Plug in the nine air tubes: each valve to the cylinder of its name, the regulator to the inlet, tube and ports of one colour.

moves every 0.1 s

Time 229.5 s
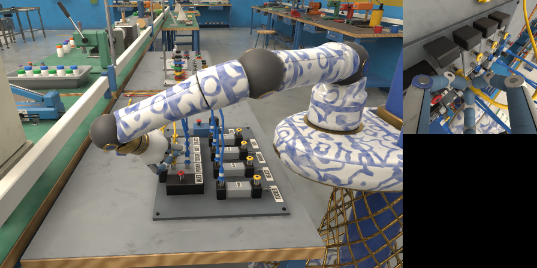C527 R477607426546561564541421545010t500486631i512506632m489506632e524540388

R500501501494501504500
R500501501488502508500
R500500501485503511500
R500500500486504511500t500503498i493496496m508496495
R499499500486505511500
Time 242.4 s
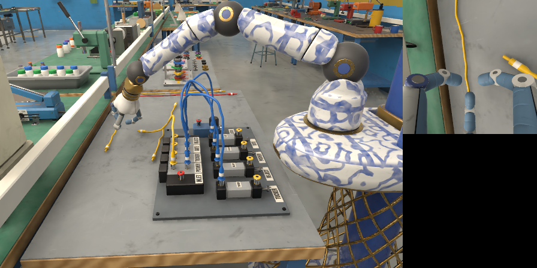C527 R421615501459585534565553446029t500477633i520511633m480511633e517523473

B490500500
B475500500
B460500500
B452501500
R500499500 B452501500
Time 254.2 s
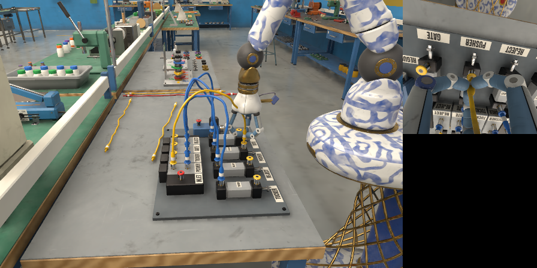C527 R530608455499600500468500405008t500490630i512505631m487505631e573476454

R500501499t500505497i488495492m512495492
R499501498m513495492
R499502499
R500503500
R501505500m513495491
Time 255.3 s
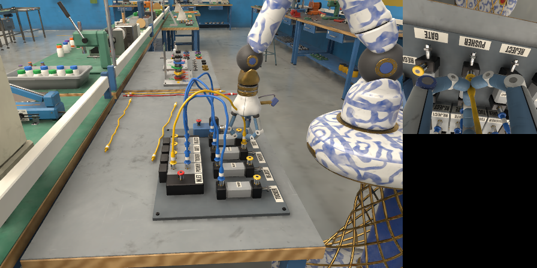C527 R530609455500600500468500405007t500491629i512504631m488504631e572477454

R501503502t500512491i477489480m523490480
Ri477489479m523489479
R500505501t500512490
R500507501
R501508501
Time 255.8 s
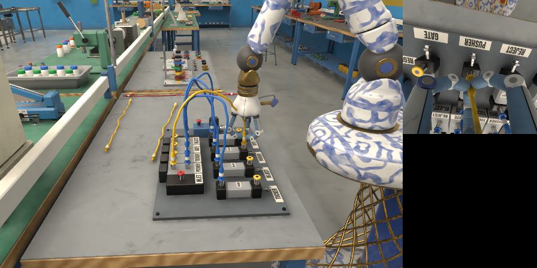C527 R530610455499600500468500405007t500491629i512505631m488505631e572477454

R501509501t500512491
R501511501
R500511501
R501511501
hold
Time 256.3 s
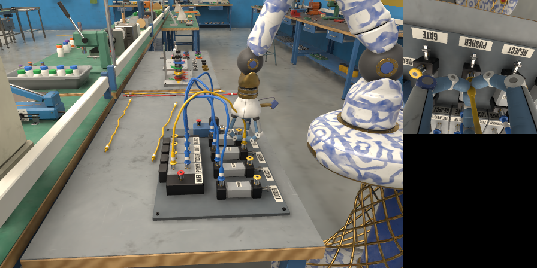C527 R530611455499600500468500405007t500492628i512505631m488505630e570478455

hold
R501506500
R500503500t500509494i481490485m518491486
Rt500503498i493496496m507497496
Rt500499500i500500499m500500499
Rt500498500i501501500m499501500
Rt500497500i502501500m498501500
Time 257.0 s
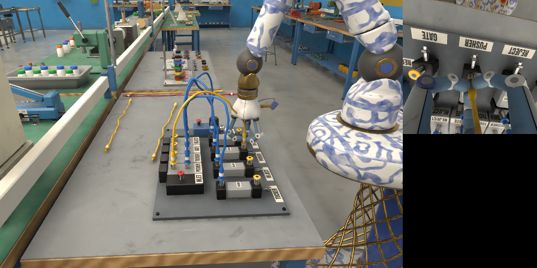C527 R530612455500600500468500405008t500491628i513506631m487505630e570478455

Rt500497500i502502500m498501500
Rm498501500
Rt500498500i502501500
R500500500t500495502i502502501m498502501
R500496500t500491503i505504501m495504501
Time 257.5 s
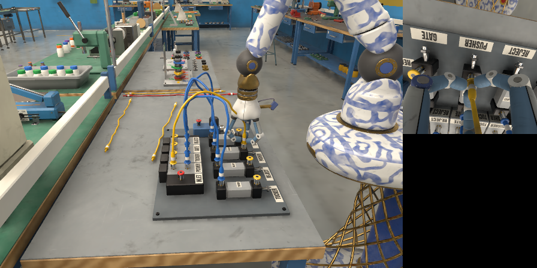C527 R530612455500600500468500405017t500485629i515508632m485507631e569479455

R500492500t500492504m496504502
R501493500t500494503
Rm498502501
hold
hold
R501497507
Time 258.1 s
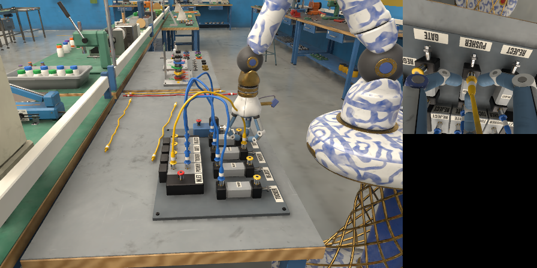C527 R530610455500600500468500405029t500478633i519511632m480511633e571477454

R504494514
R506491520
R507490523
R507491524
R507493521
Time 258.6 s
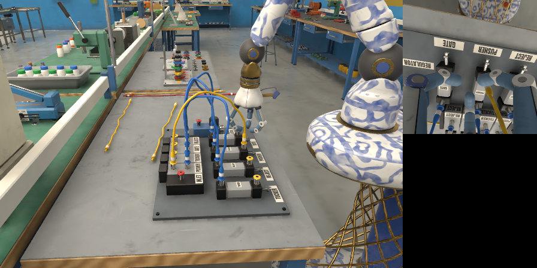C527 R534606465500600500469500405029t500477633i519511632m480511633e577475459

R505499515
R503505508
R501506504
hold
hold
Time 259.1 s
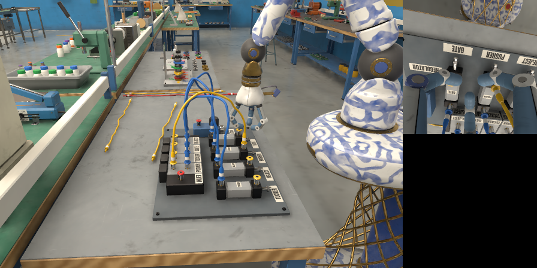C527 R535607469500600500468500405029t500477633i519511632m480511633e578475461

hold
B500497500
B502490500
B503479500
R499500501 B505467500
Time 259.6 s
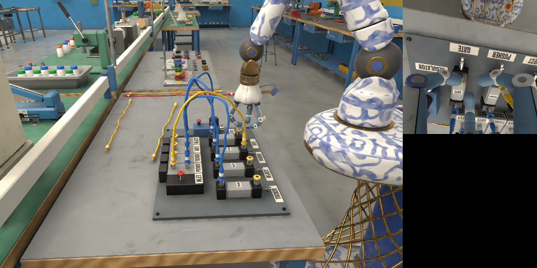C527 R534607475500600501468500405029t500477633i519511632m480511633e577475465

B506457500
B508450500
B508444500
B509441500
B509441500
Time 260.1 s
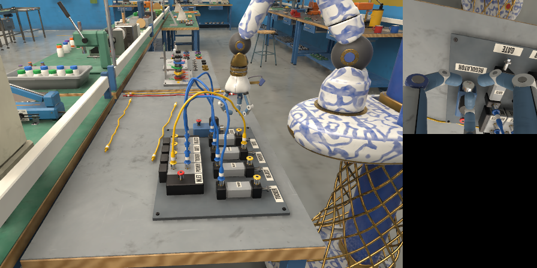C527 R529607502500600500468500405029t500477633i519511632m480511633e572475491

B509442500
B508447500
B507453500
B505463500
B504472500
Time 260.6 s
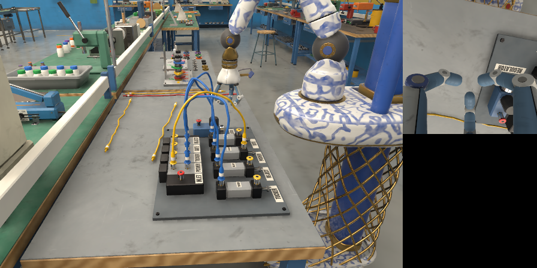C527 R524607527500600500468500405029t500477633i519511632m480511633e566475517

B502484500
hold
hold
hold
hold
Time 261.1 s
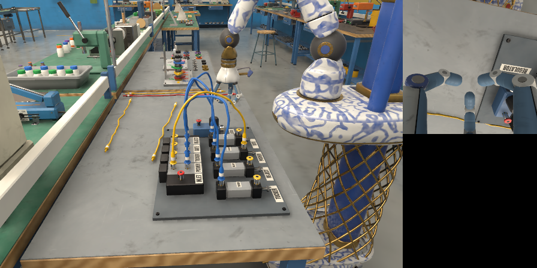C527 R523607529500600500468500405029t500477633i519511632m480511633e566475521

hold
hold
R493499504
R484498509501499499500
R476498513502497499500
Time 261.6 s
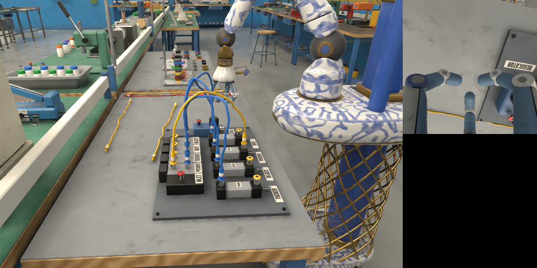C527 R519606532501600501469501405029t500477633i519511632m480511633e564476522

R471498516504495499500
R464497520506494498500
R458497523508493497500
R452497526512492496500
R449497528515492497500
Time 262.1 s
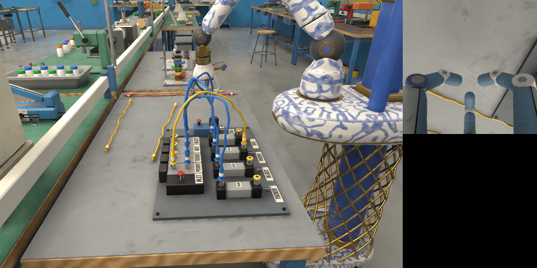C527 R498604544505599515482516403029t500477633i519511632m480511633e553484523

R447496528517492498500
R447497529519493498500
R451499528519494499500
R455503526518495500500
R463509524515497501500
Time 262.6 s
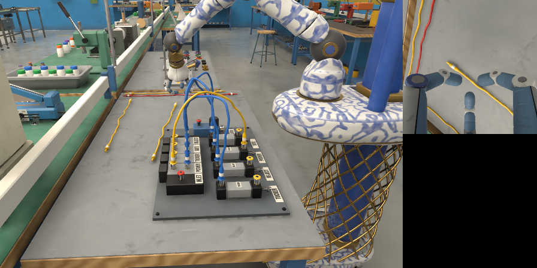C527 R474604560506589544493545411029t500477633i519511632m480511633e536500517

R471515522512498502500
R482520519508499502500
R492522514504499501500
R499520510502499501500
R501516506
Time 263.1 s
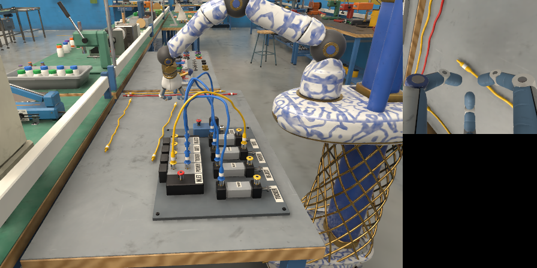C527 R467614568505585553493553415029t500477633i519511632m480511633e528514516

R500509503
hold
hold
hold
R498508516
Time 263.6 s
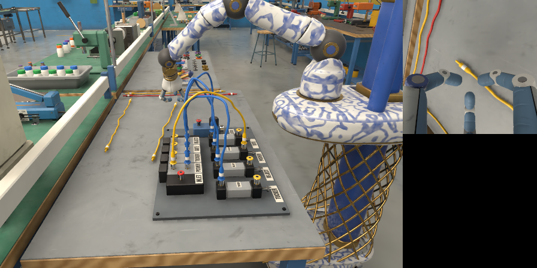C527 R467615569504585553493553416029t500477633i519511632m480511633e528515516

R496516530501500500500
R497522530
R499521518
R501518508
R501515503
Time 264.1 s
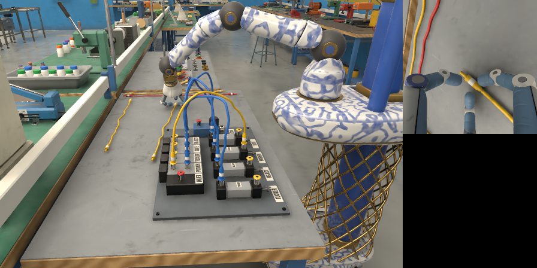C527 R467626580505584554493554416029t500477633i519511632m480511633e526525523

R500512500
R499507499
R500505499i500501501
hold
Rt500506500i496500501m504500501
Ri496500501m504500501
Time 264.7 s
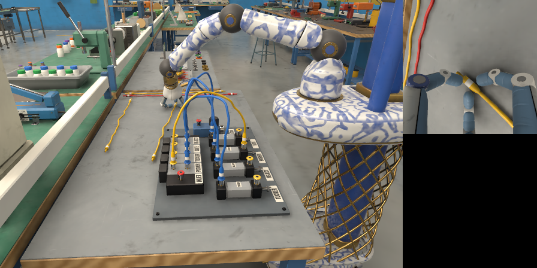C527 R466627579504584553493554416024t500480633i518509632m482508632e525527523

Ri496500501m504500501
Rt500504500i496500501m504500501
Rt500504500i496499501m504500501
Rt500501500i495499501m505499501
Rt500498500i495499500m505499500
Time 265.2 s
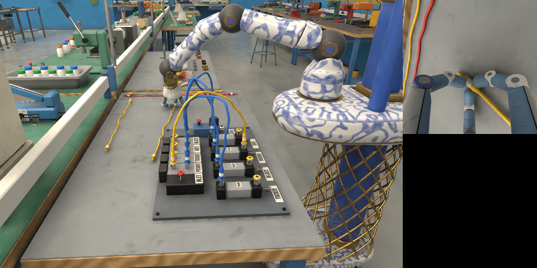C527 R466628579504584554493554416013t500485632i513506633m487506633e525527523

Rt500498500i495498500m505498500
Ri499501500m503500500
R501503501t500503499i497500498m503500498
Rt500505498i494499496m506499496
Rt500504499i495499497m505499497
R501500500t500502500m505499497
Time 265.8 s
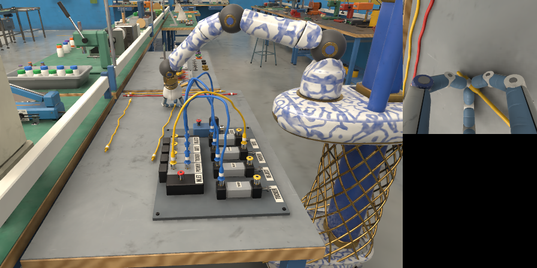C527 R466628579504584554493554416010t500486631i512505632m488505632e525527523

R501496500i494498496m506499496
R501492500
R500488500t500501499i493498495m507498495
R500485500i492498495m508497495
R500481500t500502499i491497494m509497494
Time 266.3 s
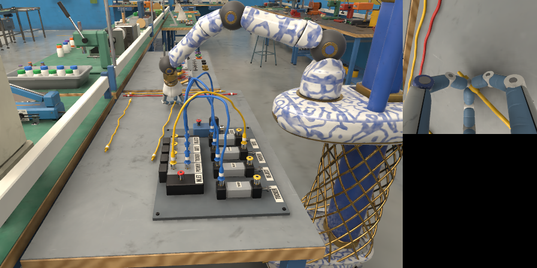C527 R466623579504584554493554416009t500487630i512505632m489505632e526524522

R500484500
R500491500
Rt500500501i492498495
hold
Ri491498495
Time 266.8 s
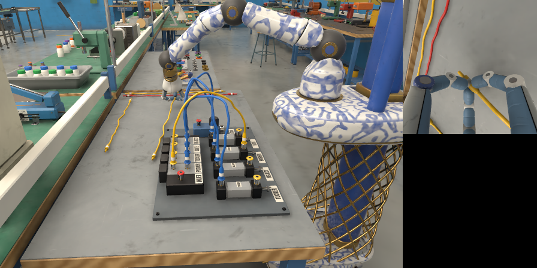C527 R467619579504584554493554416009t500488630i512505632m489505632e527521522

Rm509498494
Ri491498494
hold
Rm509499494
hold
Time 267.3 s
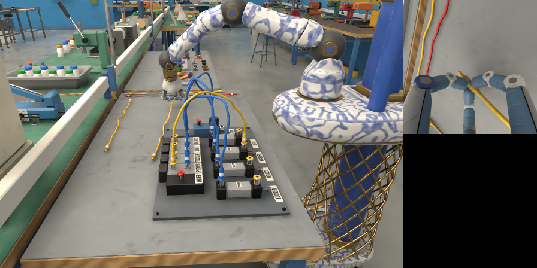C527 R467619579504584554493554416009t500488630i512505632m489505632e527521522

R500493500i491499494
R500484500
R499475498
R499468496499501500500
R497460493498505502500i490498494
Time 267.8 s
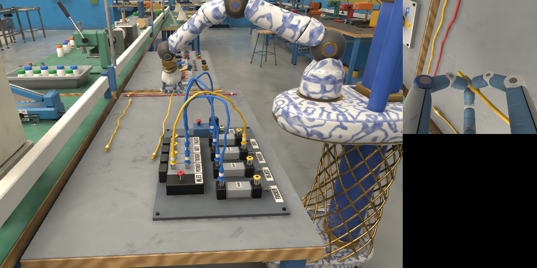C527 R466608578505585553492553416009t500488630i511506632m489505632e529515522

R496453490497510503500
R495449487495513504500
R494447485493515505500
R495447484491516506500
R495448482488516507500t500499502
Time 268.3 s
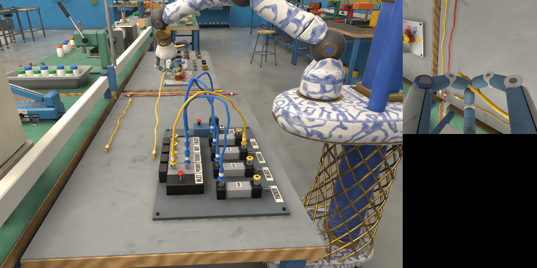C527 R464581570508591541466541415009t500488630i511506632m489506632e534506521

R496449479486515507500
R497450477484514507500i490499493
R498452474482511507500
R499453471481509507500
R500455469481506507500
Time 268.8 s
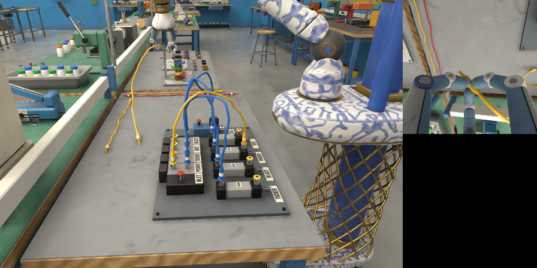C527 R462556556500599512446511417010t500487632i511506632m489506632e539499524

R501457467482503507500
R501457466483501506500m510498493
R501457466484499505500
R500461469486498504500
R500465471489498504500
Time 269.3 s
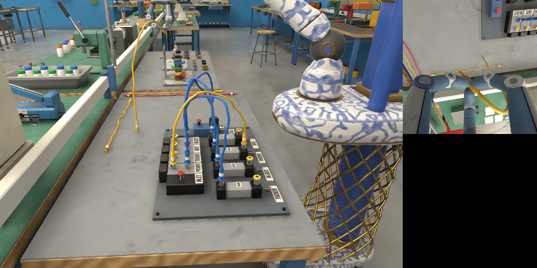C527 R462535538490599486446483417010t500487632i511507632m489506632e543494525

R501475465494500502500i490497493
R503487455499504500500m510499493
R504495448501507499500
R504496447502509500500
R504496448502510500500
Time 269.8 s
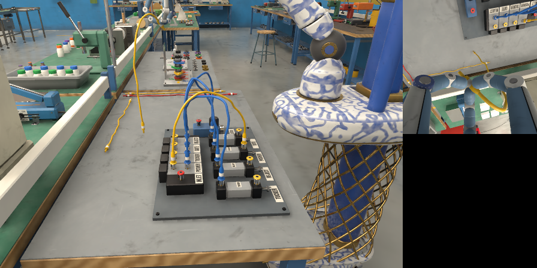C527 R463529514488598487438482423010t500487632i511507632m489506632e548486515

R504496447502511500500
R504496448502512501500
R505496448502512502500
R506497448502512503500
R507498447502512503500
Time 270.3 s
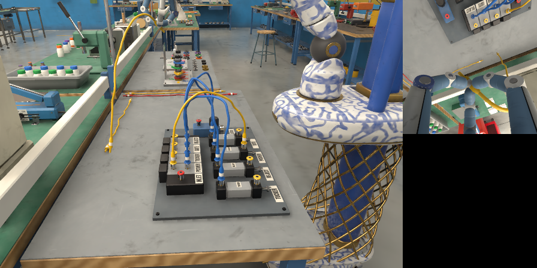C527 R465528487483598494424483438010t500486632i511506632m489506632e554480501

R508498447501512504500
R508500448500512504500
R510501448499512505500
R510502449498512506500
R511501449497511506500
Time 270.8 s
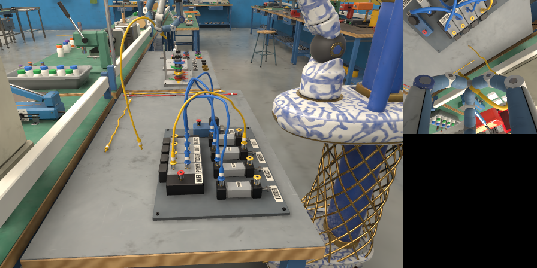C527 R469528460474597498414476456010t500486632i511506632m489507632e560477490

R511502449497510506500
R511503449496509506500m510498494
R511503449495508506500
R512504450494508506500i490498493
R512505451494507505500
